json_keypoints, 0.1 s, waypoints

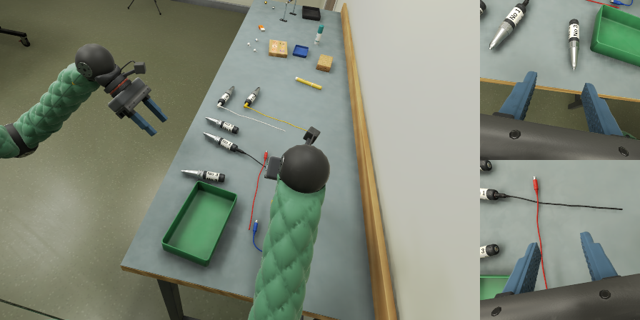R 866 -155 130, 43 43 -80, 67 -74 -3, 49. L 689 177 132, 40 -59 -70, -81 -59 4, 55. Camera 461 -409 663, 47 49 -73, 78 -61 9
{"right": {"points": [814.8, -206.4, 225.8, 843.3, -129.8, 131.5, 889.7, -180.8, 129.3]}, "left": {"points": [641.2, 248.3, 215.9, 658.8, 155.1, 133.4, 719.3, 199.3, 130.5]}}

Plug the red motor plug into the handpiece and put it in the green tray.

{"right": {"points": [833.1, -179.8, 221.0, 856.3, -107.7, 121.8, 902.7, -158.7, 119.6]}, "left": {"points": [646.6, 227.1, 210.2, 663.1, 138.7, 122.3, 722.6, 184.3, 119.6]}}
